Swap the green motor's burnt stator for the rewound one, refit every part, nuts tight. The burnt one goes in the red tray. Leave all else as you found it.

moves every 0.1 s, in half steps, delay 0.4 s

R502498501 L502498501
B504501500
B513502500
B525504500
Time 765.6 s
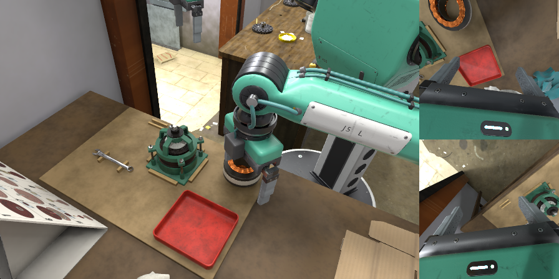C544 R487588455500600500546500411110e502545547 L521610341500600500547500412110e609566315

B535505500
B542506500
B545507500
B543507500
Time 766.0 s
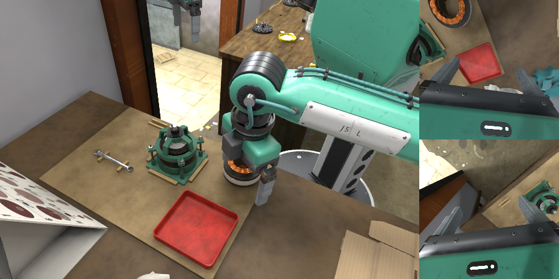C544 R483587452500600499546500411110e497546543 L517609338499600500547500412110e605566312

B537506499
B528504500
B517502500
hold
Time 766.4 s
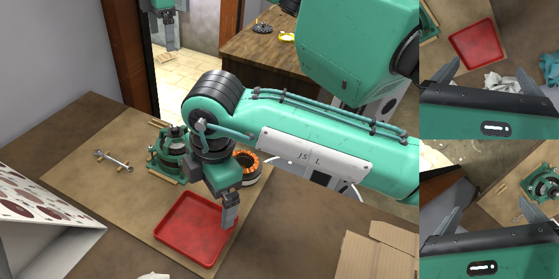C544 R466588440500600500546500411110e482545532 L500610326500600500547500412110e589566300

hold
hold
hold
hold
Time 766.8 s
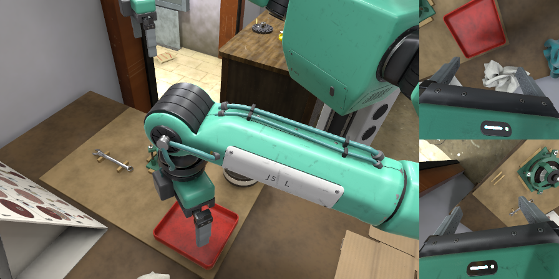C544 R459588435500600500546500411110e475545527 L493610321500600500547500412110e583566295

hold
hold
hold
R495516484500478500500 L534496498
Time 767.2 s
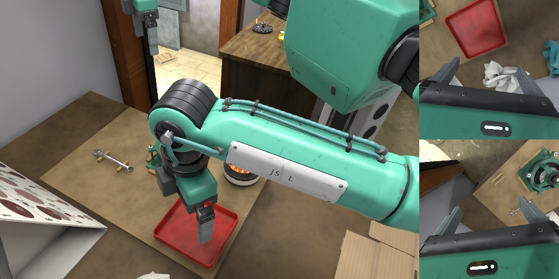C544 R460588435500600500546500411110e475545527 L494610322500600500547500412110e582566295

R482536463500454500500 L566496495
R473554444500432500500 L588496491
R470564434500418500460e476532434 L599496490
R467570431500412500460e478534428 L603494492
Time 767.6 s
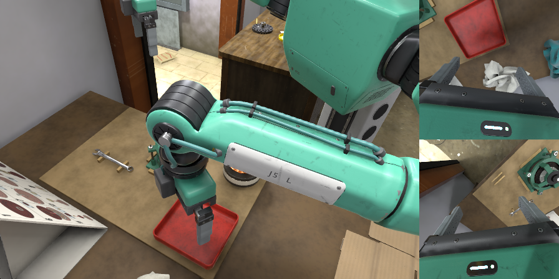C544 R459589434500600499552500414110e474546526 L496609322500600500547500412110e585567294

R465570431499408502460e480540423 L604492494
R465570431498410501460e483542424 L604492494
R465570431498410501464e488540423 L603494492
R463570428498408501500 L605494492
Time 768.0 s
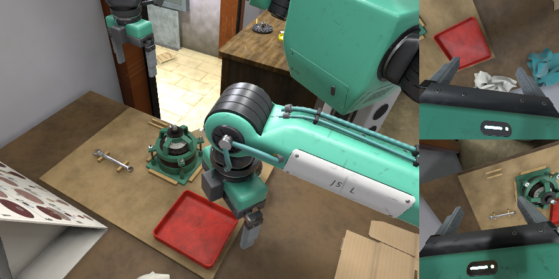C544 R452603420501600500590499457084e469553512 L517609319499600500547500412110e604568288

R463570428499410502500 L602494493
R465570431499410502500 L592494494
R466568433498412501500e507540416 L575494495
R469556445498428501500 L542496500
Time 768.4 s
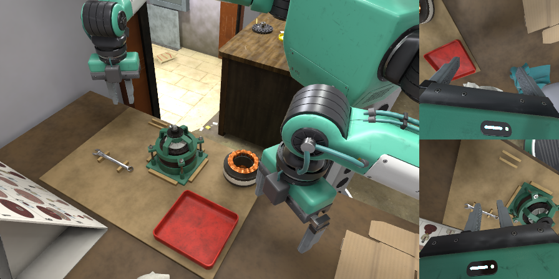C544 R444619404501600500597499525030e467562496 L539608317499600500547500412110e626569286

R477540459498446501500
R487522479499470502500 L501498504
R495506496499490502500
hold
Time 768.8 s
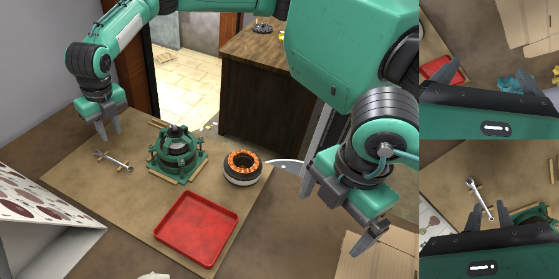C544 R438633391501600500567500574030e467570482 L555607316499600500547500412110e640571288

L501498502
hold
hold
hold
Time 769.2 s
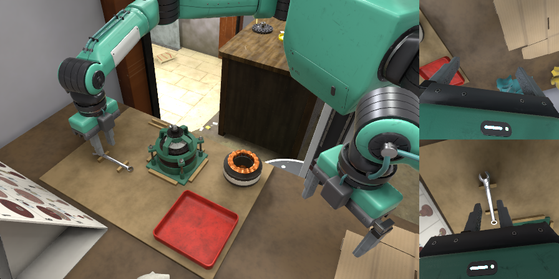C544 R435637387500600500551500586030e468573474 L555607316500600500547500412110e642571288

R501496504 L501496504
hold
hold
hold
R504514501500500500490
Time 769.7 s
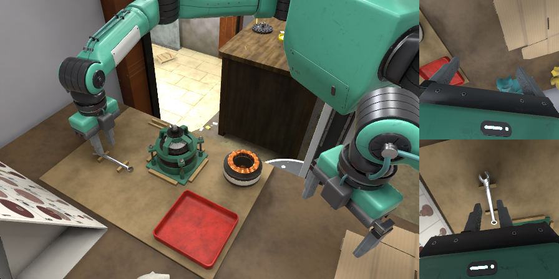C544 R435637387500600500551500586030e468573474 L555607316500600500547500412110e642571288

R504530501
R503536503501498502500
R501534502
R501528502503500505500
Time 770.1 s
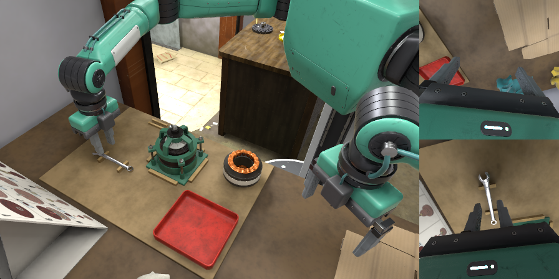C544 R435638387500600500551500586030e468574475 L555607316500600500547500412110e641571288

R501520502503500505500
R501510502501500502500
hold
hold
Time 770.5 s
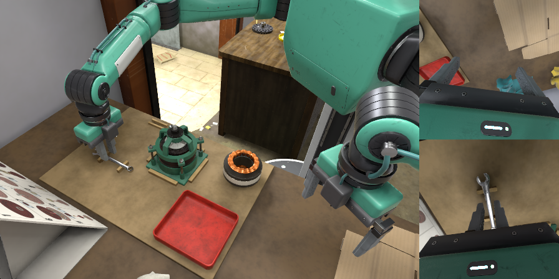C544 R435646387498600501551500586020e468578474 L555607316500600500547500412110e641571288

R501496502500500500480
hold
R501498502
hold
hold
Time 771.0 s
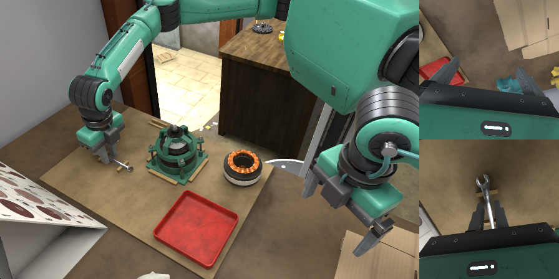C544 R435647387497600502551500586020e469578473 L555607316500600500547500412110e641571288

hold
R501498502
hold
hold
hold
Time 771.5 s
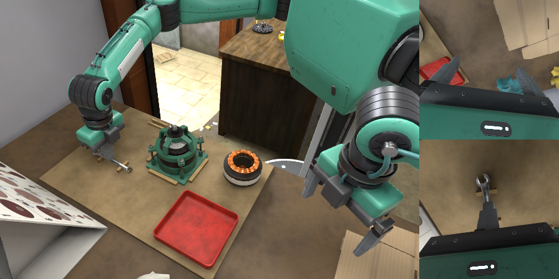C544 R435647387497600502551500586000e469578473 L555607316500600500547500412110e641571288

R501500502497500497520
R502498501494500492530
R501482502
R501462502
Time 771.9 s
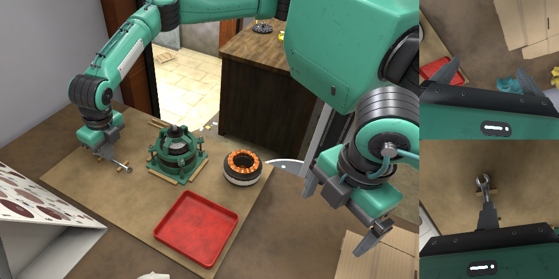C544 R435647387497600502551500586000e469578473 L555607316500600500547500412110e641571288

R501452502
R501456502
R501472502
hold
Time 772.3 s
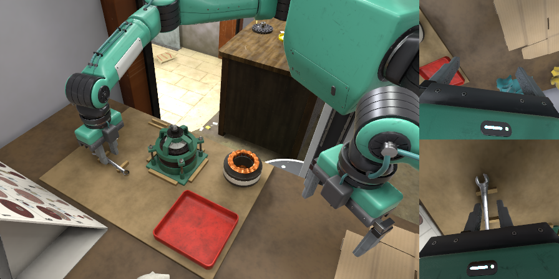C544 R436646387500600500551500586030e468579474 L555607316500600500547500412110e641571288

hold
R498516499500510500490
R495532494500518500500
R495540496501516502500e504518478
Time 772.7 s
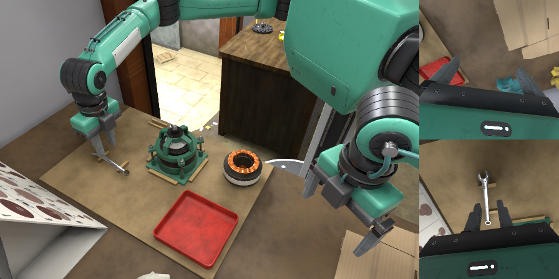C544 R436637387500600500551500586030e468575475 L555607316500600500547500412110e641571288

R496538499503510505500e505512483
R498530499503506505500
R501522502503502505500
R501514502
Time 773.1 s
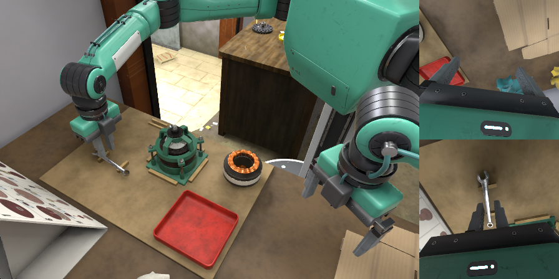C544 R435642386500600500558500581020e469578472 L555607316500600500547500412110e641571288

R501502502
hold
hold
hold
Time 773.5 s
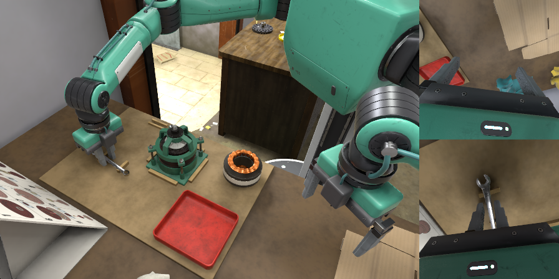C544 R434649385497600503561500579020e469580471 L555607316500600500547500412110e641571288

R499498502500500500480
hold
hold
hold
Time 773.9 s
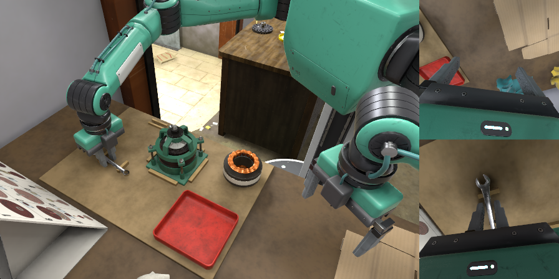C544 R434649385497600503561500579020e469580471 L555607316500600500547500412110e641571288

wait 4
R503498503
hold
hold
hold
R506484500497508497500
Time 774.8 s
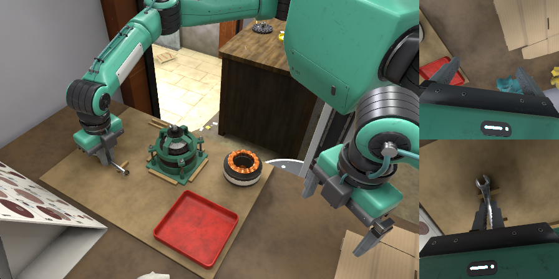C544 R434649385497600503561500579010e469579471 L555607316500600500547500412110e641571288

R511468497494520494500
R520458489495548496500
R531456482499574498500e503478484
R537456476500588500500e506476481
R537456476500592500500e506476479
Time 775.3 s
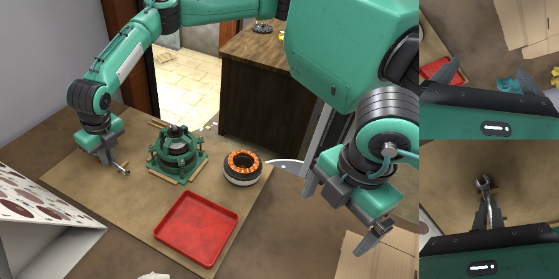C544 R435647385498600501564500577010e469579472 L555607316500600500547500412110e641571288

R539458476500592500500
R539458474500592500500
R542464473500594500500
R542474473500592500500e510486474
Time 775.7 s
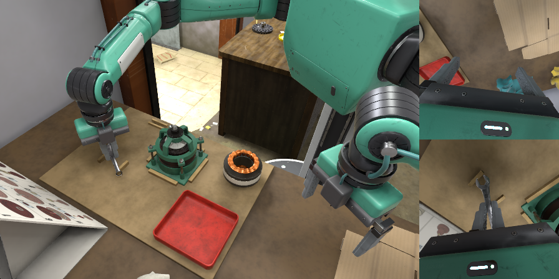C544 R442638380500600500595500530010e470573469 L555607316500600500547500412110e641571288

R534498479500580500500e509494478
R522516488498566499500e505504485
R512516495498538499500
hold
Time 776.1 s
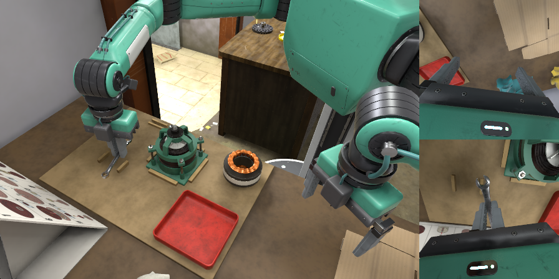C544 R449630375500600500595500469010e471570466 L555607316500600500547500412110e641571288

R501498502500502500500
hold
R501498502
R505500506
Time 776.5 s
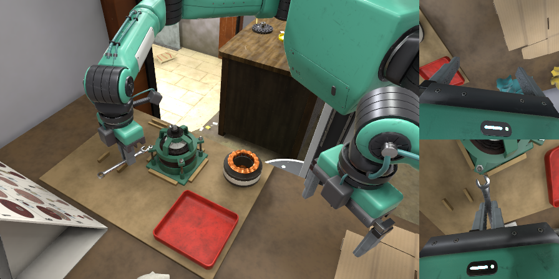C544 R454632371500600500570500428010e472569463 L555607316500600500547500412110e641571288

R508502509500502500500
R507504511
R507502511
R505500510
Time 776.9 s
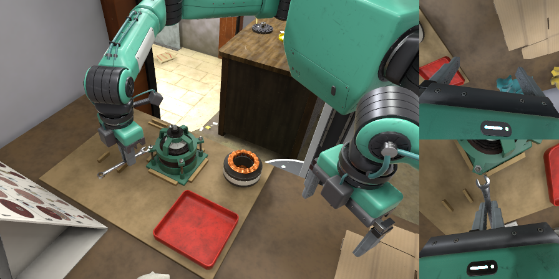C544 R455632371500600500569500428010e472570463 L555607316500600500547500412110e641571288

R505500512
R507500512
R507498512
hold
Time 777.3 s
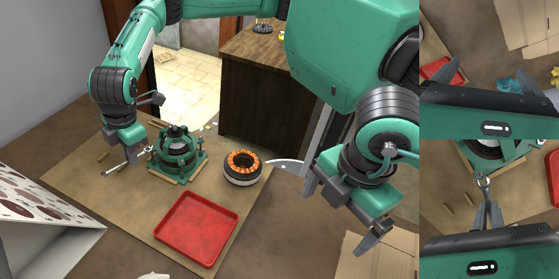C544 R456633372500600500568500427010e471570465 L555607316500600500547500412110e641571288

hold
hold
R507498496500478500500
R516500490500456500500
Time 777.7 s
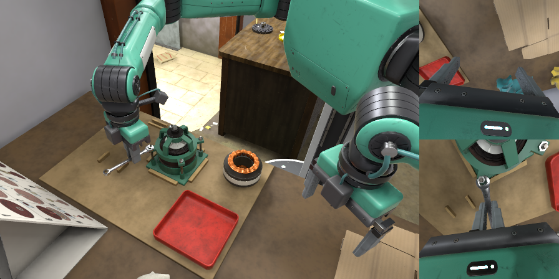C544 R457633374500600500568500427010e470570467 L555607316500600500547500412110e641571288

R520500489500446500500
R524498491498442499500e504500487
R525498493498444499500
R522498496498450499500
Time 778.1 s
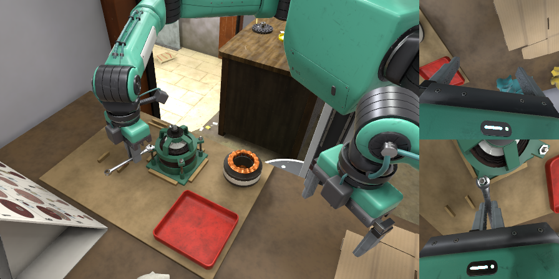C544 R458633373500600500576500435010e471570466 L555607316500600500547500412110e641571288

R515498500498470499500
R506498502
R501498502500498500500
R501498502500500500500
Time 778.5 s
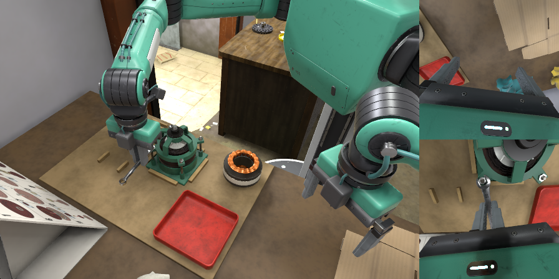C544 R463633371500600500596500471010e471570464 L555607316500600500547500412110e641571288

R502496501
R500488494500504500500
R500480485
R505474468500494500500
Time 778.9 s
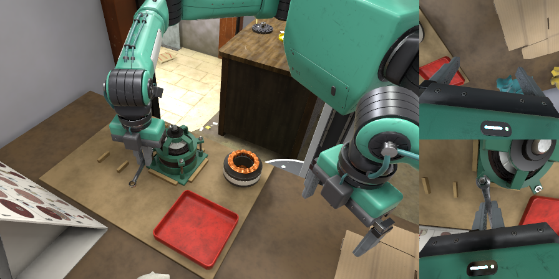C544 R464633371500600500598500480010e471571464 L555607316500600500547500412110e641571288

R515476452500482500500
R543480442499472502500e529490440
R572486442498466501500e529492440
R590496458498464499500e524498457
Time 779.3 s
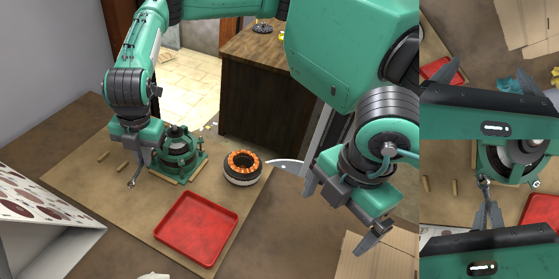C544 R464631368500600500598500479010e473569460 L555607316500600500547500412110e641571288

R597508477500464500500
R579518503500468500500
R554524521498476499500
R528518519499488498500
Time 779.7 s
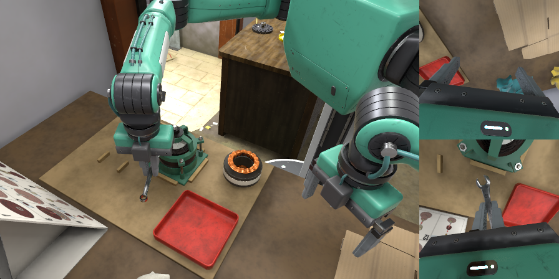C544 R475627355500600500600500501010e479568449 L555607316500600500547500412110e641571288

R510506509501496498500
hold
hold
hold
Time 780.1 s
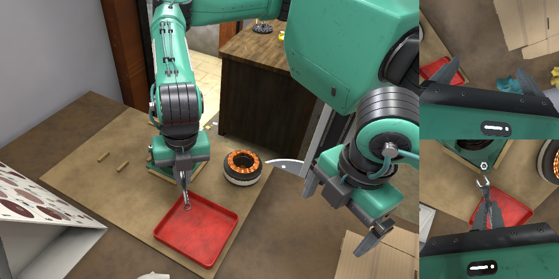C544 R490631355499600499598501521010e478569449 L555607316500600500547500412110e641571288

R502498507
R503500511
R501502511
R497502510
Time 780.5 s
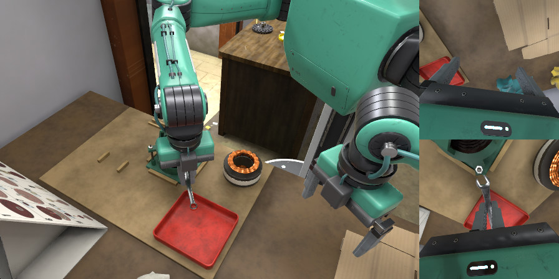C544 R491632356500600500597500523010e478570449 L555607316500600500547500412110e641571288

R495500511
R497498511
R497498511
R497498511
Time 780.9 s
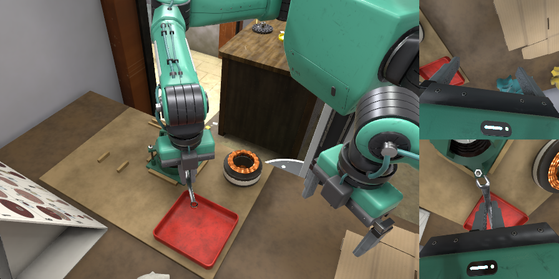C544 R491633357500600500597500523010e477571450 L555607316500600500547500412110e641571288

hold
hold
hold
R509498505500480500500
